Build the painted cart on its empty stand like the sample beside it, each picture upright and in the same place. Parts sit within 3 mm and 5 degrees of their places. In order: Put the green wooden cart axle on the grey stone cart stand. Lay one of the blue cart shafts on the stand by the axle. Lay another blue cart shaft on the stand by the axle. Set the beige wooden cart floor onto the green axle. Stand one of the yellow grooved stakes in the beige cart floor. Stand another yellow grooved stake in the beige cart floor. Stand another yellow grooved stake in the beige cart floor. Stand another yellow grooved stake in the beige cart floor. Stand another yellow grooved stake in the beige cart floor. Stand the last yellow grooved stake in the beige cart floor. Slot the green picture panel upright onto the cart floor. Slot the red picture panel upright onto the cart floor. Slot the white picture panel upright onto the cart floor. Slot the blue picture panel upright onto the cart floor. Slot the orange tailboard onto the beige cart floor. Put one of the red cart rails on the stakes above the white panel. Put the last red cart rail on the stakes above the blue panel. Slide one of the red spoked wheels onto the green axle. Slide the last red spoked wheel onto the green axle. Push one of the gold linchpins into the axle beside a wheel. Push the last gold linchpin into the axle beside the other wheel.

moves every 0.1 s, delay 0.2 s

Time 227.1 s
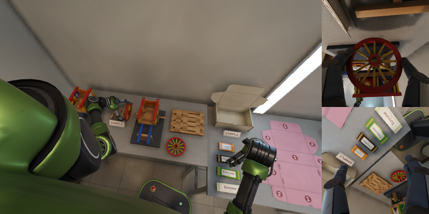C557 R594685299495600506422500437126t500425645i512574646m488574647e547655210 L440719380567574489526491596115t500568646i512442649m488430646e436649296 E525557

L509500497m500515503
L507499497
L504499498
hold
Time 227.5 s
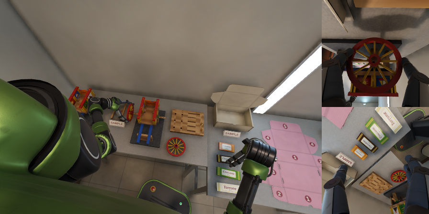C557 R594685299495600506422500437126t500425645i512574646m488574647e547655210 L443719380570570487522495597115t500568646i512442649m488430646e435648298 E525557

hold
hold
L501499497
L502500496
L505500496
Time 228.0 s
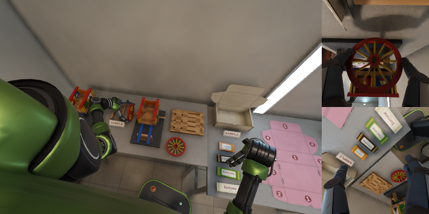C557 R594685299495600506422500437126t500425645i512574646m488574647e547655210 L444719379570570487523495597115t500568646i512442649m488430646e436649297 E525557

L507500496
L509499497
L511499497
L515499497
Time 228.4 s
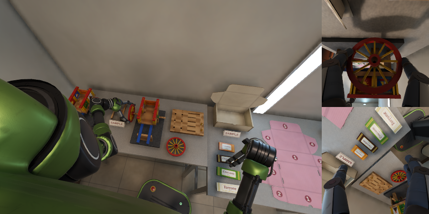C557 R594685299495600506422500437126t500425645i512574646m488574647e547655210 L445720378570570487523495597115t500568646i512442649m488430646e437649296 E525557

L519499496
L520499495
L519499495
L515499496t500493502
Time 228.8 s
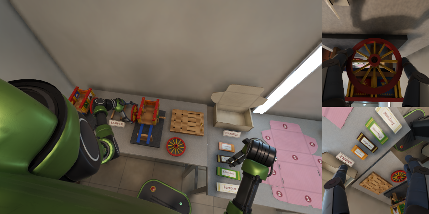C557 R594685299495600506422500437126t500425645i512574646m488574647e547655210 L451720378570570487523495597115t500568646i512442649m488430646e440651293 E525557

L509499498m500514504
L505499498
hold
Lt500490502i500502500m500516503
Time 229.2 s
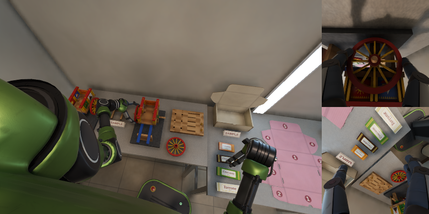C557 R594685299495600506422500437126t500425645i512574646m488574647e547655210 L455720377570570487523495597115t500569646i512442649m488430646e442652291 E525557

L500499499t500489502
Li500502500
Lt500492502i500501500m500512503
Lt500498501i500501500m500504501
Lt500501500i500499500m500499500
Lt500502500i500497500m500498500
Lt500503500i500496500m500497500
Lt500504501i500495501m500497501
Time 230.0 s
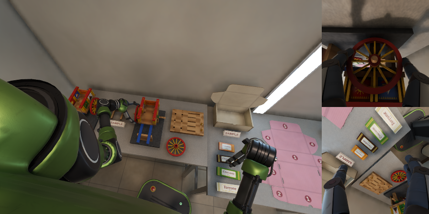C557 R594685299495600506422500437126t500425645i512574646m488574647e547655210 L456720377570570487523495597116t500569645i512443649m488429646e442652291 E525557

Lt500504500i500490499
Li500490498
R500500499500501500500 L500499499t500501500i500492498m500501500
R497502499501504502500 L497497499i500495498m500501500
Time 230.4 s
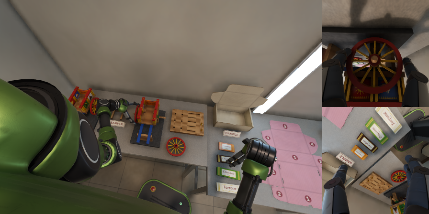C557 R594685299495600506422500437126t500425645i512574646m488574647e547655210 L456720377570570487523495597126t500574645i512433649m488425646e442652291 E525557

R493504500501510504500 L493493500i500497499
R485509502502520507500 L487486501501500500500
R478512504502529511500 L480479502t500496500i500503500m500504500
R473515504502536514500 L470471504503498502500t500488500i500511500m500512500
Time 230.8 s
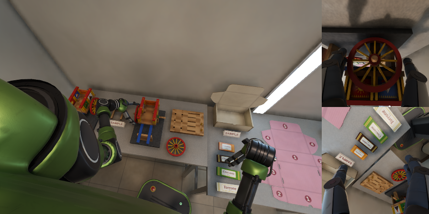C557 R593686299493599507419499441126t500425645i512574646m488574647e547655210 L455719377570570487523495597126t500575645i512427647m488426647e442652291 E525557

R471516505501539516500 L462465505506496503500t500488500i500511500m500512500
R471517505500540517500 L454459505510493505500t500489499i500510499m500511499
R471517505499540518500 L449455504512490507500t500489499i500510499m500511499
R472517505498540519500 L448455504513489508500t500489500i500511500m500512500
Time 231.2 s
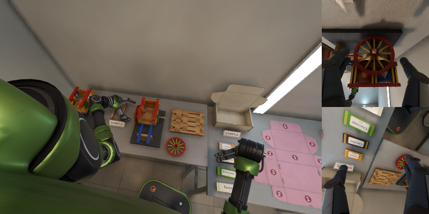C557 R584691301482597514404486476126t500425645i512574646m488574647e548655210 L445710379569572492521492597111t500565646i512437647m488437647e440652290 E525557

R472517505497540520500 L451457504513490508500t500488500i500512500m500513500
R473517505496539521500 L458464504511491507500t500487497i500512498m500513496
R472516505495538521500 L465470503509493506500t500488493i500512494m500512491
R472516505494538522500 L475478502506495505500t500487486i500513487m500514485
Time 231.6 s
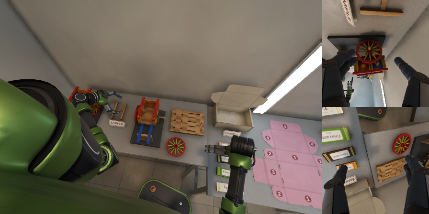C557 R574697304470592525410464524126t500425645i512574646m488574647e550655213 L427695381562577511510478597085t500552645i512449647m488451646e438652286 E525557

R472516504493538522500 L484485501504497503500t500488487i500512486m500511488
R473517504493538522500 L492492500t500489491i500510490m500510493
R472517504493537523500 Lt500489496i500510496m500510498
R472517505492537523500 Lt500490499i500509499m500511500
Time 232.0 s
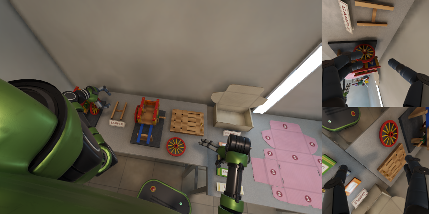C557 R563703306461585535443447563126t500425645i512574646m488574647e551656215 L416686383556580522505470595050t500535633i512467635m488469633e437652285 E525557

R471517505492537523500 Lt500495500i500505500m500505500
R470517505492537523500 Lt500495500i500505500m500505500
R469518504492537523500 Lt500499500i500501500m500501500
R467519504491537523500 Lt500497499i500502499m500503499
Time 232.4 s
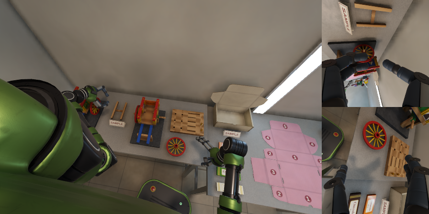C557 R553709309457577547493445583126t500425645i512574646m488574647e550655214 L415686383556580523504469595028t500523630i512477631m488479631e437652285 E525557

R467519505491537523500 Lt500498500i500503500m500501500
R466519506491537523500 Lt500497499i500502499m500502499
R465519506491537522500 Lt500494497i500504498m500504498
R465519506491536520500 Lt500499500i500501500m500501500
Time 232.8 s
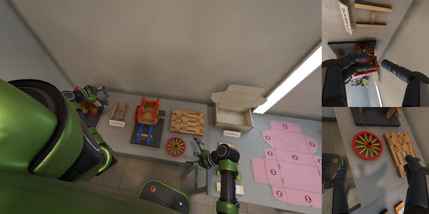C557 R541716311461572558544460580126t500425645i512574646m488574647e549655210 L416686383556580523504469595023t500520629i512480630m488482630e437652285 E525557

R467518505491534518500 Lt500501501i500501501m500499501
R475514504493527514500
R483510503495519509500
R491505501498510505500
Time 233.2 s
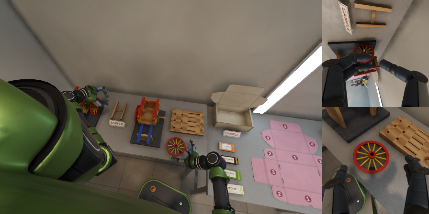C557 R529722314471570565582484555126t500425645i512574646m488574647e550655205 L416686383556580523504469595018t500518628i512482630m488483630e437652285 E525557

hold
hold
hold
hold
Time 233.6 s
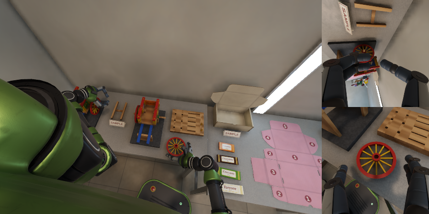C557 R524725315476571566591494540126t500425645i512574646m488574647e551654204 L416686383556580523504469595019t500519629i512482631m488482631e437652286 E525557

hold
R501499499
R502499499
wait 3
R500502501
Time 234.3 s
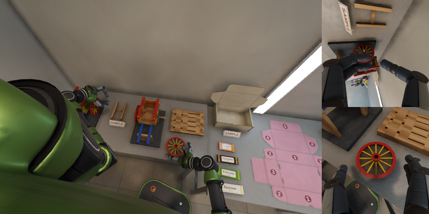C557 R525725315476571566591494540126t500425645i512574646m488574647e551654204 L416686383556580523504469595019t500519629i512482631m488482631e437652286 E525557

R499506505
R496512512
R494518517
R494519519
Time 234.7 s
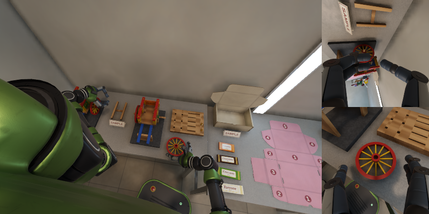C557 R524726316476571566591494540126t500425645i512574646m488574647e551655205 L416686383556580523504469595019t500519629i512482631m488482631e437652286 E525557

R495518517
R496513512
R497508507
hold
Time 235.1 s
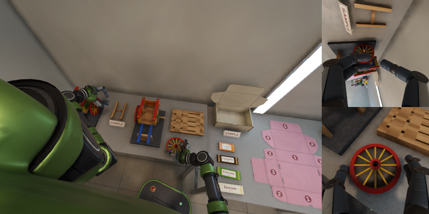C557 R522734323476571566591494540126t500425645i512574646m488574647e552656215 L416686383556580523504469595019t500519629i512482631m488482631e437652285 E525557

hold
hold
Rt500504500i500495500m500496500
Rt500505500i500494500m500495500
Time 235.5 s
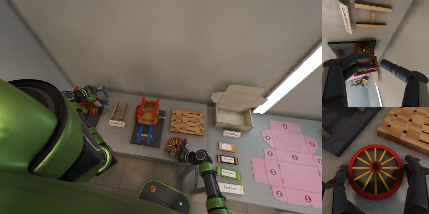C557 R522735324476571566591494540126t500425645i512574646m488574647e552656217 L416686383556580523504469595019t500519629i512482631m488482631e437652285 E525557

Rt500505500i500495500m500496500
Rt500505500i500496500m500496500
Rt500503501i500498501m500498501
Rt500508503i500494502m500493502
Rt500514504i500490503m500488504
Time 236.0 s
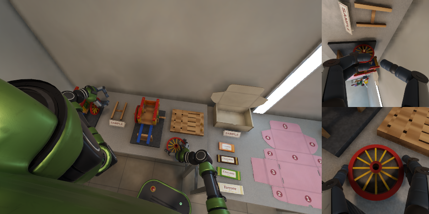C557 R522735324476571566591494540120t500431645i512567647m488570646e552656217 L416686383556580523504469595019t500519629i512482631m488482631e437652285 E525557

Rm500487503
Rt500513502i500492501m500484503
Rm500482504
Ri500495500
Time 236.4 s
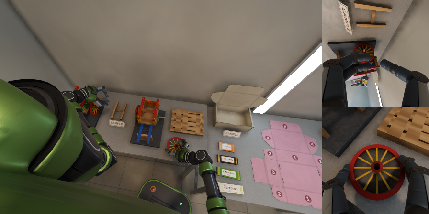C557 R522735324476571566591494540114t500434647i512559649m488571646e552656217 L416686383556580523504469595019t500519629i512482631m488482631e437652285 E525557

hold
Rt500510502i500497500m500487503
Lt500507507i500494506m500494506
Lt500525516i500476515m500476515
Rm500484504 Lt500544517i500457517m500457517
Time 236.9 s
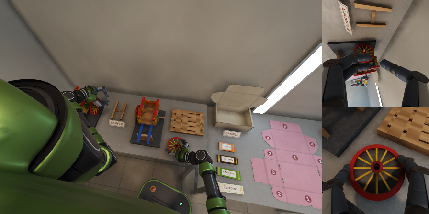C557 R522735324476571566591494540113t500434646i512558649m488570646e552656217 L416686383556580523504469595019t500519629i512482631m488482631e437652285 E525557

Lt500544510i500453509m500453509
Lt500529502
Lt500512498
Lt500507497i500494498m500495498
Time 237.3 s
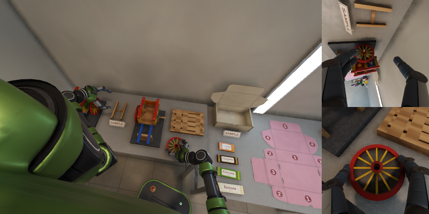C557 R522735324476571566591494540113t500434646i512558649m488570646e552656217 L416686383556580523504469595101t500559648i512442649m488442649e437652285 E525557

Lt500504498
Rt500508502m500487503 Lt500498499i500503499m500503499
R501494499t500506502i500499500m500489503 Lt500488500i500512500m500511500
R501488499500501500500t500505502i500500501m500490503 Lt500488500i500512500m500512500
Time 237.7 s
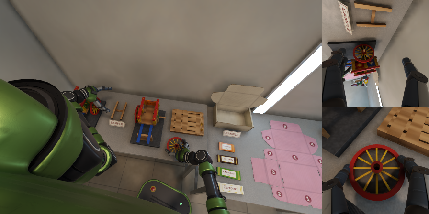C557 R522735324476571566591494540113t500434646i512558649m488570646e552656217 L416686383556580523504469595126t500574645i512426647m488427647e437652285 E525557

R500477501498503499500t500504501i500501500 Lt500489500i500511500m500511500
R499471503495507498500m500489503 Lt500489500i500511500m500511500
R497469511489515497500t500508502i500499500m500486503 Lt500489500i500511500m500511500
R496473517483524497500t500509502i500498500 Lt500489500i500511500m500511500
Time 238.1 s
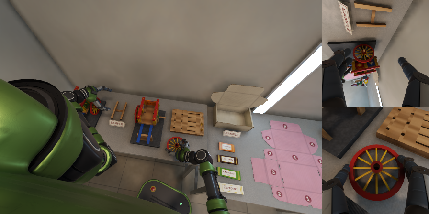C557 R522730325478572566592494538115t500433646i512559649m488570646e552655214 L416686383556580523504469595102t500560646i512441647m488441647e437652285 E525557

R495477523478531498500t500510502i500497500m500486503 L500499499t500489500i500511500m500511500
R495480526475535499500i500498500 Lt500489500i500511500m500511500
R496481527473537502500t500508502i500500499m500488503 Lt500489500i500512500m500512500
R496481528472538505500t500506502i500502500m500489503 Lt500488500i500512500m500512500
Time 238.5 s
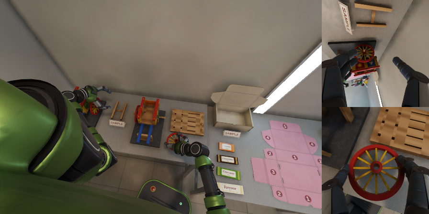C557 R521722330495583555599495516113t500433646i512557649m488569646e552656218 L416686383556580523504469595078t500548646i512453647m488453647e437652286 E525557

R497482527473538508500t500504501i500503500m500491503 Lt500488500i500512500m500512500
R497483526474537511500t500503500i500504499m500492502 Lt500488500i500512500m500512500
R498483526476537514500m500491502 Lt500487500i500512500m500513500
R499484526477537517500t500505502i500501500m500489503 Lt500494500i500505500m500505500
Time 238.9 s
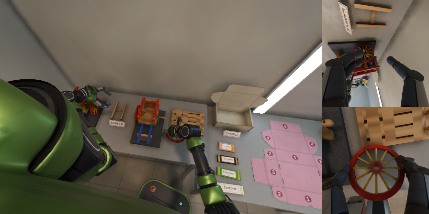C557 R520716339509597523596498472114t500433646i512558648m488570646e549654236 L416686383556580523504469595049t500533646i512467647m488467647e437652285 E525557

R500486526479537519500t500505502m500492502 Lt500495499i500504499m500504499
R500490526482537521500t500504502i500501500m500493502 Lt500496500i500504500m500504500
R500496526485537523500t500505501m500492502 Lt500496499i500503499m500503499
R500502524488537525500t500507502i500499500m500490502 Lt500491497i500507498m500507498
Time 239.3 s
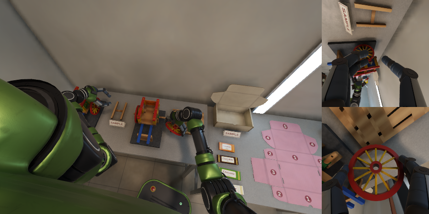C557 R519711348493600494574501433116t500431646i512561648m488569647e547648254 L416686383556580523504469595029t500523646i512476647m488477647e437652285 E525557

R500506524491537527500t500509502i500497500 Lt500499500i500501500m500501500
R500509523493536527500t500508502 Lt500496498i500504499m500504499
R500511521496535526500t500507502i500499501m500491503 Lt500503501i500500501m500500501
R499511519499532523500t500504501i500502500m500491502 Lt500499500i500501500m500501500
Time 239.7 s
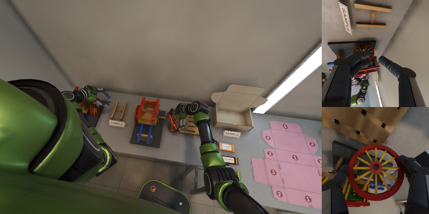C557 R518711357459591488536504407115t500432646i512560648m488569646e550645262 L416686383556580523504469595017t500516644i512482645m488482646e437652285 E525557

R497513514500524517500t500503501i500503500m500492503 Lt500495499i500503499m500503499
R495515508501515511500m500492502 Lt500502501i500500501m500499500
R493514504501507505500m500491502 Li500499501m500499501
R492511501t500506502i500499500m500490503 Lm500498501
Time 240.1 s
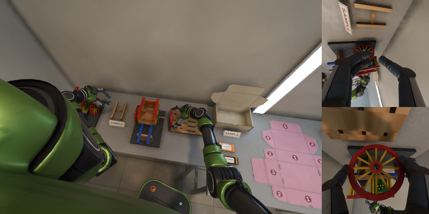C557 R517715365433574506496505400116t500432646i512560648m488569646e552645262 L415686383556580523504469595015t500515644i512483646m488483646e437652285 E525557

R492505500t500508502i500497500m500489503
R493502499
R495500499
R496499499m500490502
